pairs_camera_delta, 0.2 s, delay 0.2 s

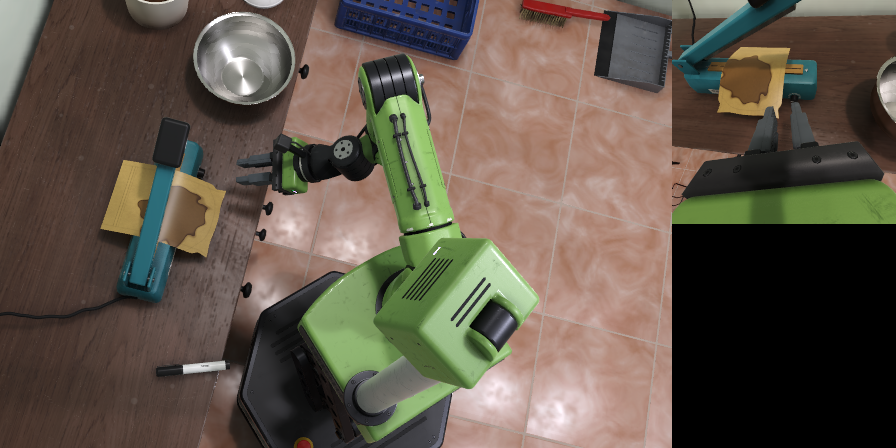R -169 -97 1737, -89 8 45, 1 -98 20, 22. Camera 1757, 14 -28 -95

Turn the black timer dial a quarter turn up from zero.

position x=-9 y=+8 z=+31 rotation rx=-15.4 ry=+1.0 rz=+10.4
